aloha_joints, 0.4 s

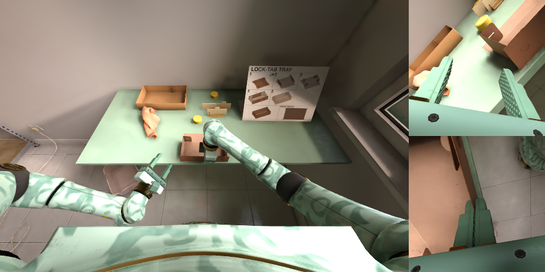R joints 37 6 -53 85 70 -116 2, 422 -13 804, 1 10 -99, -100 1 -1, 0. L joints 54 48 -126 113 -36 -91 -82, 381 173 853, 93 -32 -19, -34 -50 -80, 59. Torso joints 367. Base. Head 0 54. Camera 129 0 1393, 58 0 -81, 0 -100 0
[0.947, 0.830, -2.195, 1.979, -0.623, -1.591, -1.439, 0.54, 0.642, 0.113, -0.920, 1.490, 1.230, -2.026, 0.035, 0.00, 0.367, 0.000, 0.000, 0.000, 0.001, 0.948]

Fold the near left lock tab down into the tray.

[0.919, 0.811, -2.206, 1.842, -0.887, -1.502, -1.545, 0.54, 0.643, 0.114, -0.919, 1.492, 1.233, -2.029, 0.037, 0.00, 0.366, 0.000, 0.000, 0.000, 0.000, 0.948]
